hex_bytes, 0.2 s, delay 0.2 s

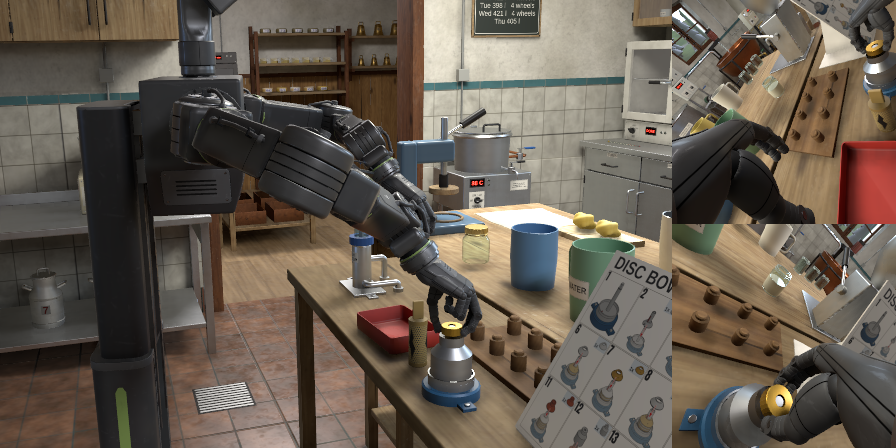R 180 428 1096, -1 100 0, 98 1 -21, 29, tips 13 17 105, 20 59 106, 5 58 106, -9 36 47, -18 35 43. L 137 344 1396, 0 100 0, -92 0 40, 60, tips 13 -3 104, 20 -76 105, 6 -75 105, -9 -34 55, -18 -32 50. Base. Camera 546, 0 23 97, 100 2 0

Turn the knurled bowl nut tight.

7FA7F88047F880441888C8007EF7FF8008248008008257FB8008008008008008008008008008008008003FF800800800800800800800800800800800800800800800800800800
